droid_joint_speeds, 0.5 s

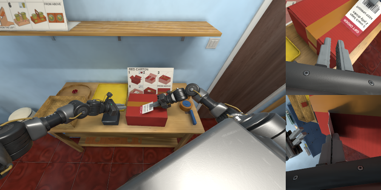R joints 10 46 -9 96 -63 0 -56, 494 -309 201, 41 70 -59, -30 -51 -81, 0. L joints 69 8 -102 70 -19 9 -114, 573 -124 215, 10 -81 -58, -99 -12 0, 12. Torso joints 929. Base. Head -28 48. Camera 120 -36 824, 59 -31 -74, -47 -88 0

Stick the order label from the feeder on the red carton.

[-0.04, -0.02, -0.04, -0.14, 0.06, 0.05, -0.16, 0.97, -0.01, -0.17, -0.02, -0.17, -0.02, 0.07, -0.02, 0.89, 0.000, 0.000, 0.000, 0.000, 0.00, 0.00]
